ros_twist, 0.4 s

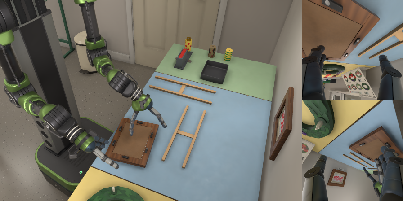R 539 -224 872, 50 40 -77, -82 50 -27, 126, tips 0 -75 146, 12 74 146, -12 74 147. L 574 -9 830, 45 -32 -83, 76 63 17, 126, tips 0 75 145, 12 -74 147, -12 -74 147. Base. Camera 994 -627 1722, -39 60 -69, 84 54 0

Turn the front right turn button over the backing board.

right_twist: {linear: {x: -0.027, y: 0.134, z: -0.082}, angular: {x: 0.04, y: 0.17, z: 0.26}}
right_gripper: {position: 0.126}
right_thumb: {thumb_x: 0.000, thumb_y: 0.000, thumb_z: 0.000}
right_index: {index_x: 0.000, index_y: 0.000, index_z: 0.000}
right_middle: {middle_x: 0.000, middle_y: 0.000, middle_z: 0.000}
left_twist: {linear: {x: 0.006, y: 0.012, z: -0.034}, angular: {x: -0.03, y: -0.02, z: 0.02}}
left_gripper: {position: 0.126}
left_thumb: {thumb_x: 0.000, thumb_y: 0.000, thumb_z: 0.000}
left_index: {index_x: 0.000, index_y: 0.000, index_z: 0.000}
left_middle: {middle_x: 0.000, middle_y: 0.000, middle_z: 0.000}
cmd_vel: {linear: {x: 0.000, y: 0.000}, angular: {z: 0.000}}
